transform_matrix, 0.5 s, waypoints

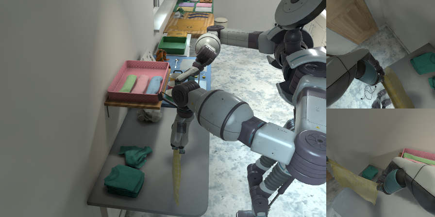R 538 62 1135, -8 46 -88, 98 18 1, 0, tips 22 49 154, 31 65 156, 6 60 154. L 532 415 1133, 1 -50 -87, 1 -87 50, 0, tips 21 -51 153, 30 -67 155, 6 -62 154. Base. Camera 456 1285 1892, 13 -82 -56, -99 -15 -1
right matrix: -0.166 0.983 -0.081 0.538 0.867 0.185 0.463 0.062 0.470 0.006 -0.882 1.135; gripper: 0.000; thumb: 0.022 0.049 0.154; index: 0.031 0.065 0.156; middle: 0.006 0.060 0.154
left matrix: 1.000 0.006 0.010 0.532 0.010 -0.866 -0.500 0.415 0.006 0.500 -0.866 1.133; gripper: 0.000; thumb: 0.021 -0.051 0.153; index: 0.030 -0.067 0.155; middle: 0.006 -0.062 0.154
base: 0.000 0.000 0.000

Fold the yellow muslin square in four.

right matrix: -0.165 0.983 -0.081 0.538 0.867 0.184 0.463 0.061 0.470 0.007 -0.882 1.136; thumb: 0.022 0.057 0.151; index: 0.029 0.055 0.153; middle: 0.007 0.059 0.153
left matrix: 1.000 0.006 0.010 0.532 0.011 -0.868 -0.497 0.416 0.006 0.497 -0.868 1.133; thumb: 0.023 -0.073 0.145; index: 0.029 -0.051 0.149; middle: 0.006 -0.056 0.151
